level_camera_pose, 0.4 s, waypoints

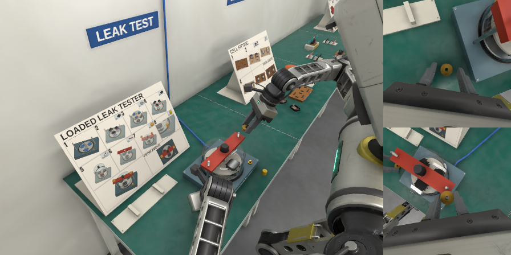R 212 546 666, -42 91 -4, -9 0 100, 30. L 44 671 425, -14 91 40, 94 -1 34, 50. Base. Camera 708, 1 64 77, 100 -1 0
R553637416458591496491500600030 L511668356486591540594499534050 B500500500

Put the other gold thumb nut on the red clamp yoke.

R552637416458591496491500600000 L511669356487591540594499533050
